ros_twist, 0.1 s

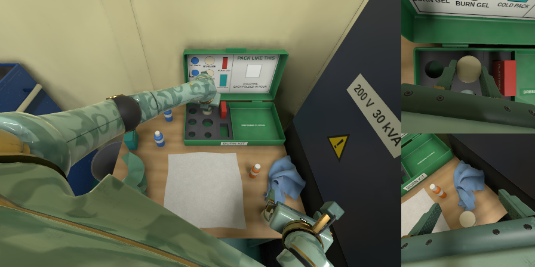R 336 -121 158, 74 -1 -67, -1 -100 0, 110. L 631 288 67, 45 14 -88, 28 -96 0, 43. Base. Head 29 54. Camera 105 35 663, 51 28 -81, 48 -88 0

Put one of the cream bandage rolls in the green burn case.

right_twist: {linear: {x: 0.000, y: 0.000, z: 0.000}, angular: {x: 0.00, y: 0.00, z: 0.00}}
right_gripper: {position: 0.110}
left_twist: {linear: {x: 0.000, y: 0.000, z: 0.000}, angular: {x: 0.00, y: 0.00, z: 0.00}}
left_gripper: {position: 0.056}
cmd_vel: {linear: {x: 0.000, y: 0.000}, angular: {z: 0.00}}
head: {pan: 0.00, tilt: 0.00}
